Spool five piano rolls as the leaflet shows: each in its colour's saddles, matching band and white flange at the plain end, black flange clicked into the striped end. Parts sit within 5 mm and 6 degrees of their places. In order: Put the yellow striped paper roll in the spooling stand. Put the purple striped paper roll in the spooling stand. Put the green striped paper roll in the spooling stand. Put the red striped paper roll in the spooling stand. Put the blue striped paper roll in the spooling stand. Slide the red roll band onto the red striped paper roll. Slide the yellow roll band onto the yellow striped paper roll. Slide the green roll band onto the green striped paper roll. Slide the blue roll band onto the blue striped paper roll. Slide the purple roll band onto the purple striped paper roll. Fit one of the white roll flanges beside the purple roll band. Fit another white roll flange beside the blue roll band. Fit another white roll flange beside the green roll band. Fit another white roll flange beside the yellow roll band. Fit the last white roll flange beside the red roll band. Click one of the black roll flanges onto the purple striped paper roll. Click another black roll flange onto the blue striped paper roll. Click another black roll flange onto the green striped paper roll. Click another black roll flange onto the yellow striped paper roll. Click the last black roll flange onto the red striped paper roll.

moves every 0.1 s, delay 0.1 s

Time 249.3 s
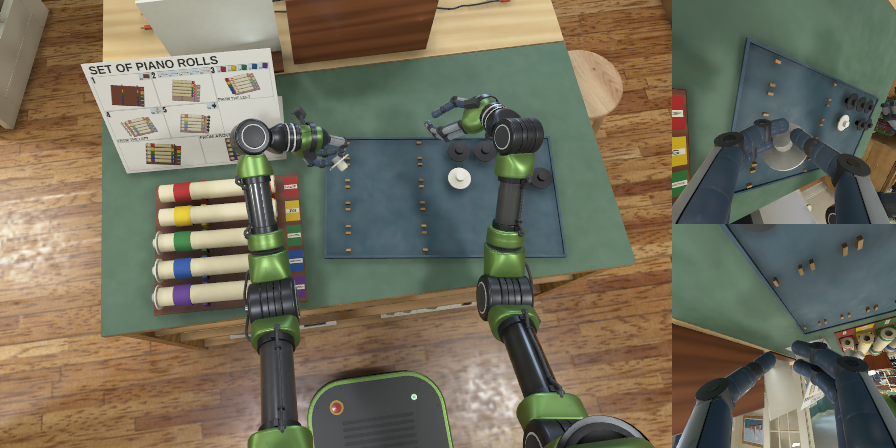C573 R553761395430568522468498405018t500482645i512517647m488517646e588765290 L493763375550586511582449524008t500515645i512497645m488482646e465751284

R417512472500487498500 L409495492489479496500
R418511470500487498500 L410497488491479497500
R419511468500487497500 L410498486492480497500
R420510465501487497500 L411499482493480497500
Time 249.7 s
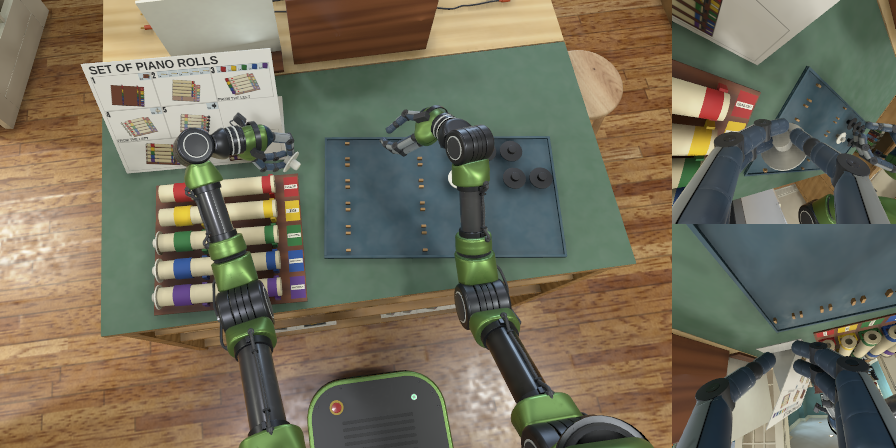C573 R530765387430570513480498402018t500482645i512517647m488517646e580767288 L467762374551585512573449546008t500515645i512496645m488482647e454750281

R422510462501487497500 L412499480493481497500
R423510460502488497500 L413501476494481497500
R424509458502488497500 L414502473495482497500
R426509455502488498500 L415503469495482497500
